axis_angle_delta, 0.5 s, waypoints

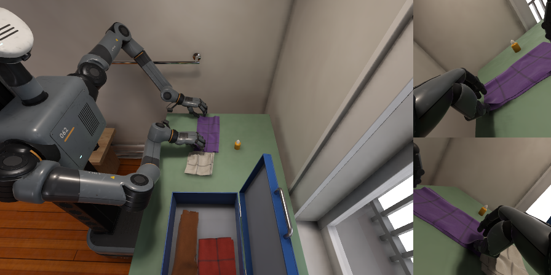R 496 180 32, 39 10 -92, 92 2 39, 21, tips 17 28 123, 25 66 125, 6 65 125, -14 63 121. L 495 402 32, 40 1 -91, -91 -1 -40, 22, tips 17 -28 124, 25 -67 125, 6 -66 125, -14 -63 121. Base. Camera 585 -450 825, -5 65 -76, 100 5 -2

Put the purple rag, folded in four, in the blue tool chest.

right position: -3.3 0.0 0.6; rotation: 0.06 0.98 -0.20 0.4; gripper: 2.2; thumb: 0.0 0.0 0.0; index: 0.0 0.0 -0.1; middle: 0.0 0.2 0.0; ring: 0.0 0.3 0.0
left position: -2.5 0.0 0.0; rotation: -0.81 0.59 0.01 0.4; gripper: 2.3; thumb: 0.0 0.1 0.0; index: 0.0 0.0 -0.1; middle: 0.0 0.0 0.0; ring: 0.0 -0.3 0.0
base: 0.0 0.0 0.0
